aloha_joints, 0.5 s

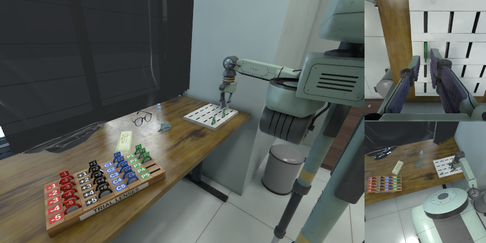R joints 102 96 -82 99 -83 97 -87, 540 -409 89, 0 0 -100, 99 -10 0, 18. Torso joints 578. Base. Camera 237 523 451, 49 -75 -44, -83 -55 2
[1.784, 1.674, -1.435, 1.722, -1.446, 1.688, -1.516, 0.15, 0.578, 0.000, 0.000, 0.000]

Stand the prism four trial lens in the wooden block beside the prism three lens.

[1.784, 1.659, -1.454, 1.734, -1.466, 1.670, -1.507, 0.15, 0.578, 0.000, 0.000, 0.000]
